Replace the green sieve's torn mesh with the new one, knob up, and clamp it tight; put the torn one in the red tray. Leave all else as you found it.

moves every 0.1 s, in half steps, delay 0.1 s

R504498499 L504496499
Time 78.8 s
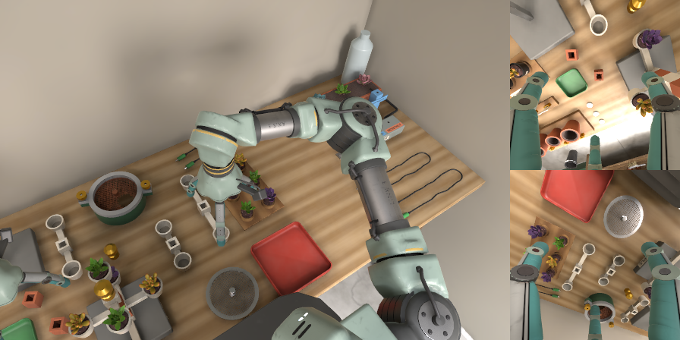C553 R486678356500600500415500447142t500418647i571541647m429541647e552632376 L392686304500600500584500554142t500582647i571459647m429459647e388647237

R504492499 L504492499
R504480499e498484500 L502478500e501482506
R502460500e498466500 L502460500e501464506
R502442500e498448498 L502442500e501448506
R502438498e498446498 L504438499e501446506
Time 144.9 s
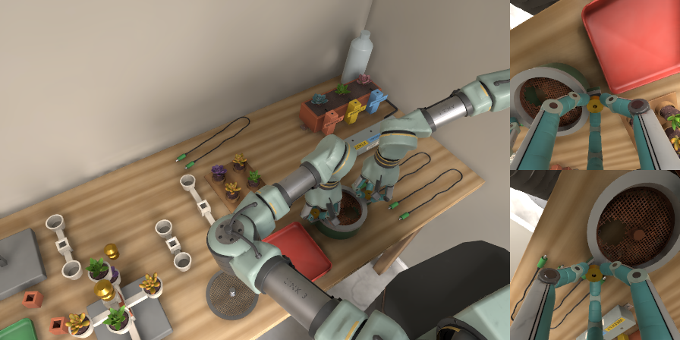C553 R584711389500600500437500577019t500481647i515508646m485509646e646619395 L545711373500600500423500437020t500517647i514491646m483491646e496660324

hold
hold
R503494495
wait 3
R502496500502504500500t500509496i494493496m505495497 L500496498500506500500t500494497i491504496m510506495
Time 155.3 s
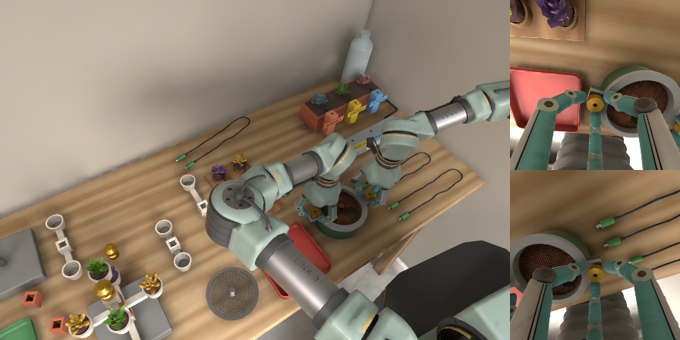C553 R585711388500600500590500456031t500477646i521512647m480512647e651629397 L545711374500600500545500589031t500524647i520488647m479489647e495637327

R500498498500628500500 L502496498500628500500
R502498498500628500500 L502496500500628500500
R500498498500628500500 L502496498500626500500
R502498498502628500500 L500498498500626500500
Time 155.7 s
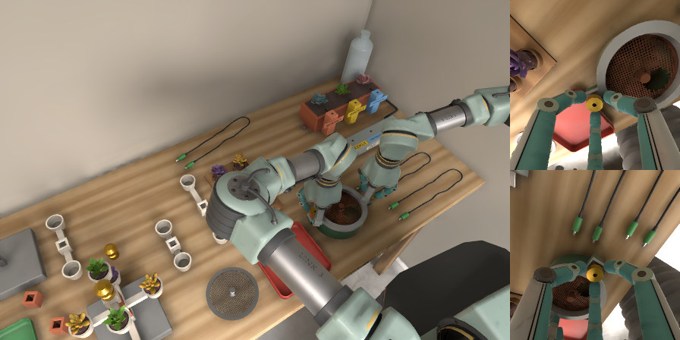C553 R585711388500600500534500406031t500477646i521512647m480512647e652634397 L546711374500600500595500533031t500524647i520488647m479489647e496632328

R502498498500628500500 L500498498500626500500
R502498498500628500500 L500498498500626500500
R500498498500628500500 L502496500500626500500
R500498498500628500500 L502498498500626500500
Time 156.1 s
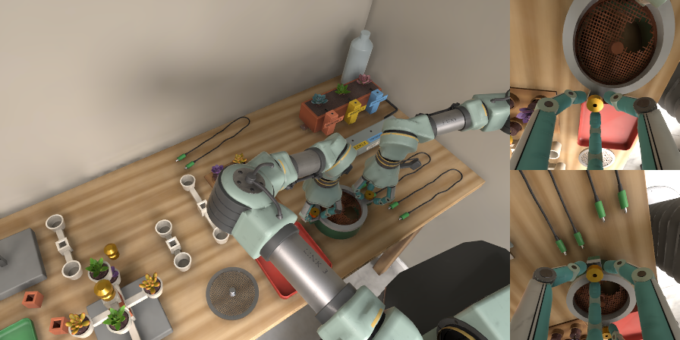C553 R585711388500600500459500409031t500477646i521512647m480512647e653640398 L545711374500600500591500459031t500524647i520488647m479489647e497628329

R502498498500628500500 L502496498500628500500
R502496498500628500500 L500498498500628500500
R502496498502622500500 L500496498500620500500
R502498498500586500500 L502498498500584500500
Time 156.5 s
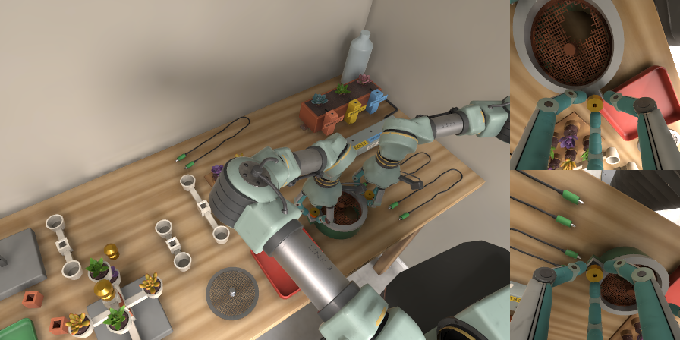C553 R585711388500600500407500464031t500477646i521512647m480512647e654646397 L545711374500600500537500407031t500524647i520488647m479489647e499624329

hold
R500498498500512500500 L502498498500512500500
hold
R500496498
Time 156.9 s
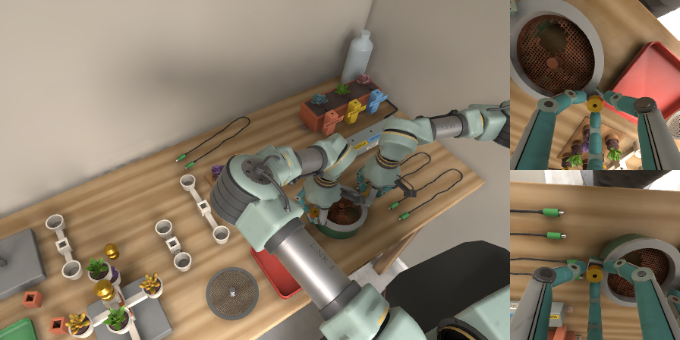C553 R585711388500600500400500491031t500477646i521512647m480512647e654649397 L545711374500600500510500400031t500524647i520488647m479489647e499622329

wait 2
Rt500505500i495497500m504498500 Lt500495500i495503500m506502500
R502498498500498500500 L502496498500498500500
R502498498500494500500i495497500m504498500 L502496498500496500500t500495500m506503500
R502498498500492500500t500499500i495497500m505497500 L502498498500492500500t500494500i495503500m505503500
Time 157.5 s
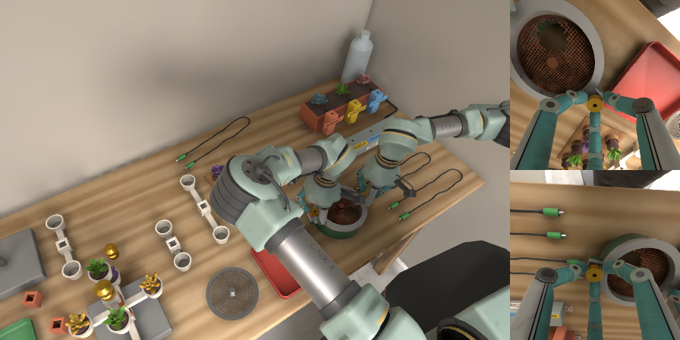C553 R585711388500600500400500491025t500480647i518510647m482510647e654649397 L545711374500600500510500401025t500520647i517490647m482490647e499622329

R502498498500484500500t500499500i495497500m501500500 L502498498500484500500t500497499i496502498m504503498
R502498498500476500500t500504499i496498498m504498498 L502498498500474500500t500492496i490506495m510506494
R502498498500456500500t500509497i490494494m510494495 L502498498500456500500t500488494i484509491m516510490
R502498500500434500500t500511496i488493492m513493493 L502498500500434500500t500491495i487506493m512508493
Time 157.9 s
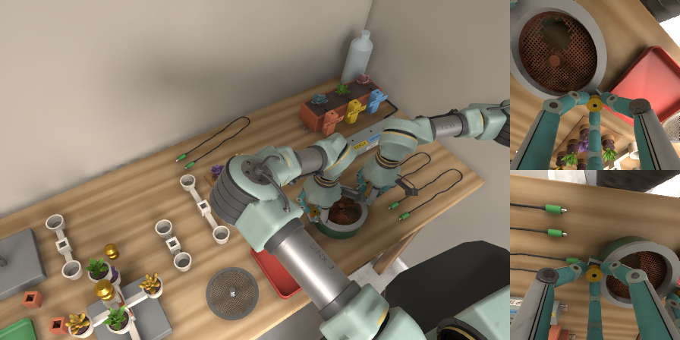C553 R585711388500600500402500482022t500480647i515509648m483510647e654649397 L545711374500600500519500402021t500518647i516491647m484490647e499623329

R502496500500406502500t500509496i489492493 L502496500500408500500
R502496498500384502500i490492494 L500496498500386500500
R502496498500370500500 L500496498500372500500i488504494
R500496498502364500500 L500496498500366500500
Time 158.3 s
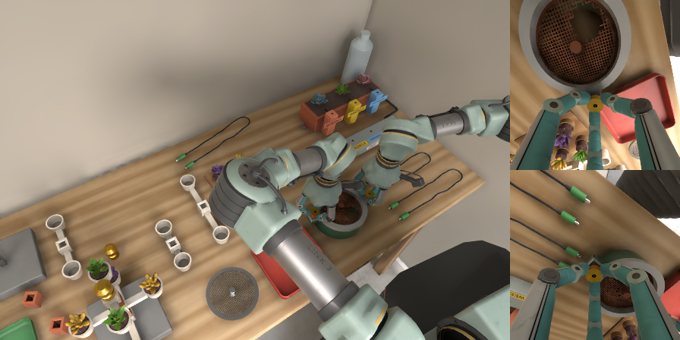C553 R585711388500600500422500438019t500482646i514509646m484509646e654645397 L546711374500600500563500422020t500518646i515493646m485491647e498625329

R500496498502364500500 L502496498500366502500t500490496i487504494m512509493
R500496498500364500500 L502496498500366502500t500489495i485505492m514510492
R501496496500364500500 L502496500500366502500t500488495i484506492m515511491e493534497
R501496496500362500500i491492495m511495495 L502496500500366500500t500492496i488504494m511508493
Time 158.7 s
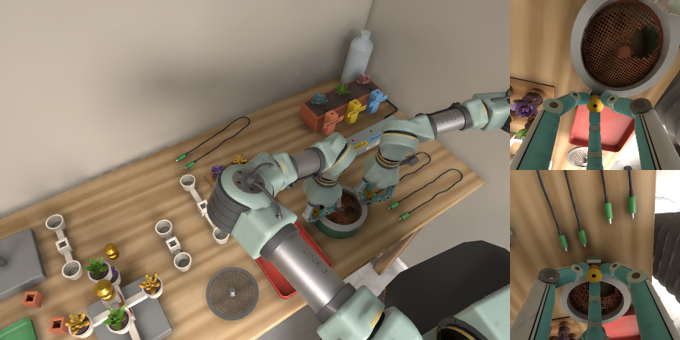C553 R585711389500600500492500400019t500481646i514509646m484509646e653638398 L545711374500600500600500491020t500518646i515492646m485491647e497628329

R501496496500362500500 L502496500502366500500t500491496i486505493m513509493
R499496496500362500500t500511495i489492493m512494494 L502496498502366500500t500490495i485506492m515511491
R500496498500364500500t500512494i486491492m513493493 L502496498502366500500t500489495i483508491m517512490
R502496498500364500500t500513494i484490491m514492492 L502496498500366500500
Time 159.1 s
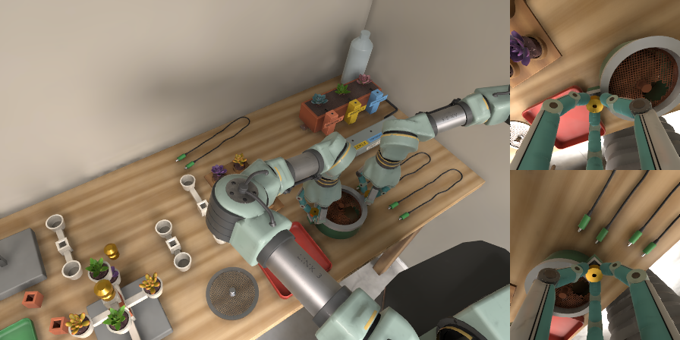C553 R585711388500600500568500427019t500481646i515509647m485509646e652633397 L545711374500600500575500566020t500517646i515491646m484490647e496634328

R502496498500364500500 L502496498500366500500
R502496498500364500500i485489491 L502496500500366500500i483507491
R500496498500364500500 L502496498500366500500
R500496498500362500500 L502494498500368500500
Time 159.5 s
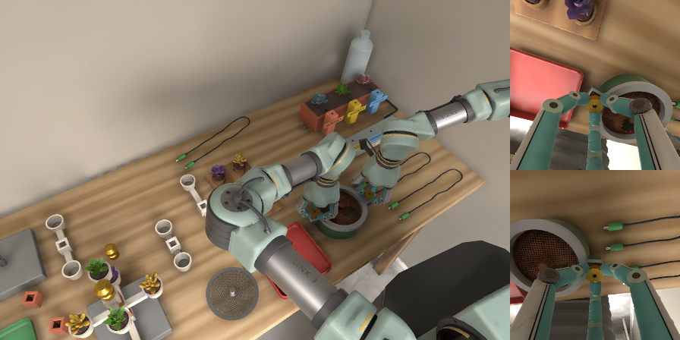C553 R585711389500600500600500500019t500482646i514509646m485510646e651628397 L545711374500600500504500600019t500517646i515492646m485490647e495639327

R500496498500362500500 L502496498500368502500
R502496498500362500500 L502496498500366502500
R502496498500364500500 L504496497500366500500
R502496498500364500500 L504496497500366500500
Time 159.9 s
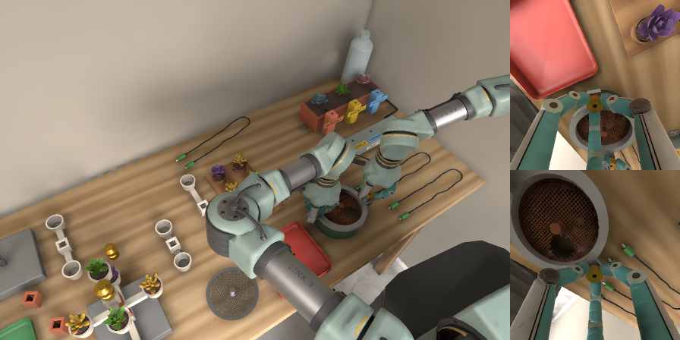C553 R585711389500600500568500573019t500482646i514509646m485510646e649624396 L545711374500600500431500572019t500517646i515492646m485491647e494645326

R502496498500364500500 L502496498500366500500
R500496498500364500500 L502496498500366500500
R502496498500364500500 L502496498500366502500t500490495i485504492m514510492
R502494498500370500500 L502494498500374502500t500492496i486503493m512509493
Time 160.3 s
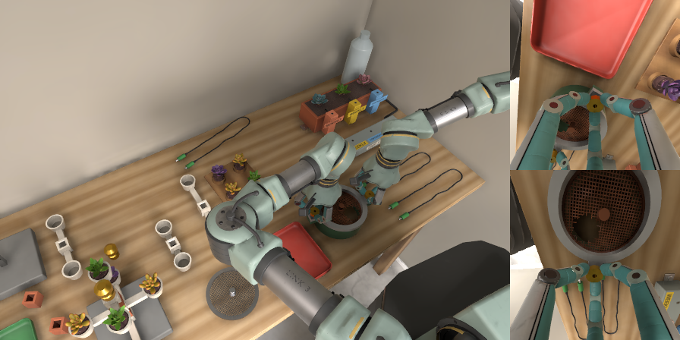C553 R585711389500600500493500600019t500482646i514509646m485509646e647621395 L545711374500600500400500500019t500517646i515492646m485491647e495652325

R502496498500408500500t500509496i491491494m510494495 L502496498500412500500
L502496498500454500500t500492497i487503495m512509494
R502496498 Lt500491496i486505493m514510492
Lt500492496i488504494m512508493
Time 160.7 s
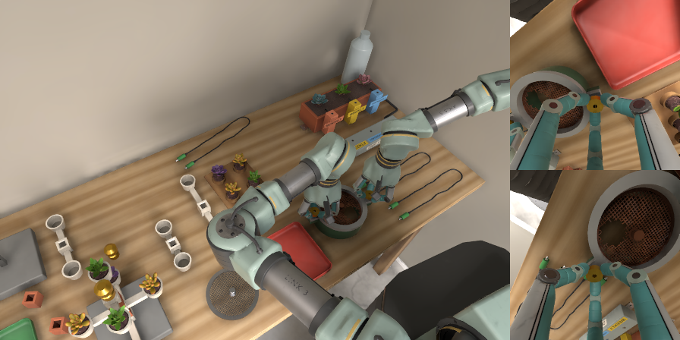C553 R585711389500600500437500578019t500482646i514509646m485509646e647618395 L545711374500600500417500445020t500518646i514491646m484491647e495656325

Lm513508493
Rt500507497i493494496m508495496 Lt500494498i491503496m510506495
R502496498500506500500t500502499i497498499m503498499 L502496498500506500500t500498500i497501499m503502499
R502496498500514500500t500499500i501500500m499500500 L502496500500516500500t500501500i501500500m499500500
R502496498500536500500t500498500i502501500m498501500 L502496500500538500500t500502500i502499500m498499500
